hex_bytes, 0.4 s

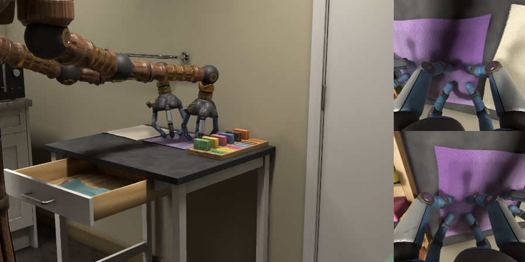R 4 482 2201, -16 98 14, -6 -15 99, 46, tips 0 -32 178, 34 0 179, 0 33 178, -32 0 178. L -114 482 2304, 16 98 -13, -99 15 -9, 49, tips 0 33 178, 35 0 179, 0 -35 179, -34 0 178. Base. Camera 1327, 0 20 98, 100 0 0

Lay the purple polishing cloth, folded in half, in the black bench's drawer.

8028117C5800800800D2D8008747D67537FE7BE8007547C18B37FE7C380E7F27C1800800800C9A80077F7D57958017D68018637D88967FD7CF800800800
